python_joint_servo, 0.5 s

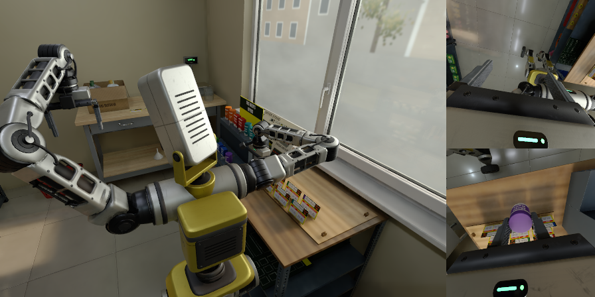R joints 35 100 -30 126 -80 90 -63, 300 -388 238, 0 0 -100, 100 5 0, 43. L joints 8 146 26 86 -29 115 -159, 271 298 584, 0 0 -100, 0 -100 0, 110. Torso joints 467. Base. Camera -520 172 874, 80 -37 -48, -42 -91 0
right.servo_j([0.609, 1.741, -0.518, 2.191, -1.399, 1.565, -1.096])
right.gripper.move(0.043)
left.servo_j([0.141, 2.554, 0.457, 1.494, -0.498, 2.015, -2.775])
left.gripper.move(0.110)
torso.move(0.467)
base.move(0.000, 0.000, 0.000)

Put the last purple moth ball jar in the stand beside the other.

right.servo_j([0.605, 1.728, -0.512, 2.183, -1.405, 1.576, -1.092])
right.gripper.move(0.032)
left.servo_j([0.131, 2.556, 0.457, 1.489, -0.499, 2.013, -2.778])
base.move(0.029, 0.000, 0.000)
